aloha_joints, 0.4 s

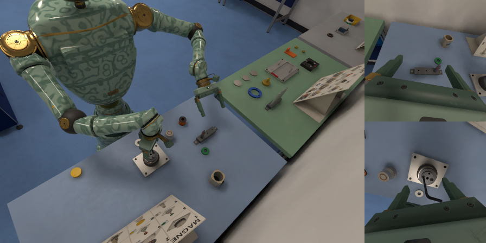R joints 67 0 -52 68 101 -140 -107, 534 -21 123, 0 0 -100, 52 -86 0, 84. L joints 43 68 -49 117 45 -55 -115, 554 321 160, 82 -12 -57, -15 -99 0, 110. Torso joints 369. Base. Camera 846 -204 855, -38 42 -82, 63 77 10
[0.750, 1.184, -0.863, 2.049, 0.780, -0.952, -2.006, 1.00, 1.173, 0.007, -0.900, 1.186, 1.771, -2.452, -1.865, 0.76, 0.369, 0.000, 0.000, 0.000]

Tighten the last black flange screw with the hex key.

[0.750, 1.184, -0.863, 2.049, 0.780, -0.952, -2.006, 1.00, 1.143, -0.014, -0.842, 1.190, 1.743, -2.502, -2.640, 0.43, 0.369, 0.000, 0.000, 0.000]
